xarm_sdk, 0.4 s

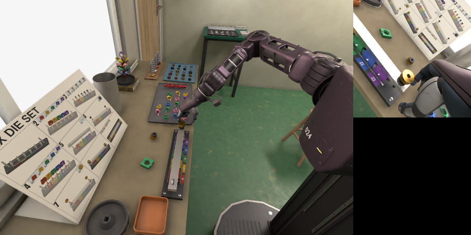R 456 -226 71, 0 0 -100, 97 24 0, 24, tips 13 14 104, 11 65 105, 6 36 62, -8 34 55, -18 33 50. Camera 444 370 568, 7 -77 -63, -99 -12 3
arm.set_servo_cartesian([456.0, -225.7, 71.2, -180.0, -0.1, 104.1])
arm.set_gripper_position(249)
arm.move_thumb(12.5, 14.2, 104.0)
arm.move_index(11.5, 64.7, 104.9)
arm.move_middle(5.7, 36.2, 62.2)
arm.move_ring(-7.9, 33.8, 55.2)
arm.move_little(-18.2, 33.0, 49.6)

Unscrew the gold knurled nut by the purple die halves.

arm.set_servo_cartesian([473.5, -204.8, 74.4, -179.9, 0.0, 103.9])
arm.set_gripper_position(258)
arm.move_thumb(12.5, 13.5, 104.0)
arm.move_index(12.1, 66.4, 105.9)
arm.move_middle(5.7, 36.1, 62.3)
arm.move_ring(-8.0, 33.0, 54.6)
arm.move_little(-18.1, 33.0, 49.4)
